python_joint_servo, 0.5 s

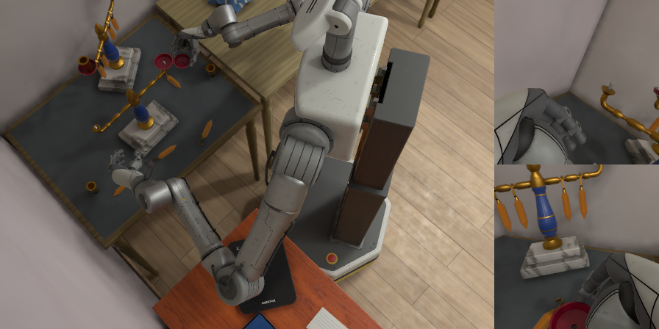R joints 13 41 -37 98 25 -30 75, 634 -225 61, 17 65 -74, 97 -25 0, 34, tips 13 14 134, 16 83 135, 7 47 69, -11 45 61. L joints 9 47 -31 114 21 -30 95, 621 222 193, 29 -79 -54, -94 -34 0, 29, tips 15 -28 134, 24 -73 136, 7 -74 136, -11 -75 132. Torso joints 810. Base. Camera -29 705 1702, 17 -34 -92, -95 -31 -7
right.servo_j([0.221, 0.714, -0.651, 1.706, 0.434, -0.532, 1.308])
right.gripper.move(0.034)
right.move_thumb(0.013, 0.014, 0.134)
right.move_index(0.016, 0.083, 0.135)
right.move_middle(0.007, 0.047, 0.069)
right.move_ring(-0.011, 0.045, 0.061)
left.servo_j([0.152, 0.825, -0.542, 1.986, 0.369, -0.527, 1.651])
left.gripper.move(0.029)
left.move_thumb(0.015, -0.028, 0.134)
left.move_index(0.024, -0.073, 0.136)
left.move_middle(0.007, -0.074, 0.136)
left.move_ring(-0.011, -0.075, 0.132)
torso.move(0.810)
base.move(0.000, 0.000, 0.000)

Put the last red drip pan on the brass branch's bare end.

right.servo_j([0.384, 0.737, -0.674, 1.844, 0.490, -0.740, 1.392])
right.gripper.move(0.020)
right.move_thumb(0.014, 0.027, 0.133)
right.move_index(0.017, 0.072, 0.134)
right.move_middle(0.007, 0.048, 0.068)
right.move_ring(-0.011, 0.047, 0.060)
left.servo_j([0.152, 0.826, -0.542, 1.988, 0.368, -0.529, 1.652])
